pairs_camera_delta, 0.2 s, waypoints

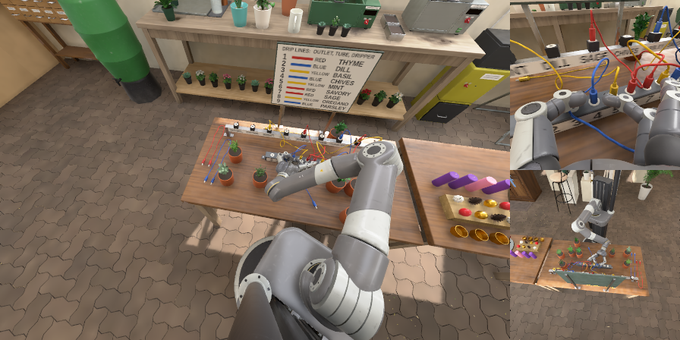R 218 -73 954, 44 -60 67, 87 46 -16, 24, tips 0 -26 159, 30 114 165, 0 21 159, -30 115 165. Base. Head 35 61. Camera 858, 0 -49 -87

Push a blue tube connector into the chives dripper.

position x=+0 y=+0 z=+0 grip=+1 thumb thumb_x=+0 thumb_y=+0 thumb_z=-1 index index_x=+0 index_y=+9 index_z=-8 middle middle_x=+0 middle_y=+1 middle_z=+1 ring ring_x=+0 ring_y=+9 ring_z=-8 | base forward=+0 left=+0 turn_left=+0.0
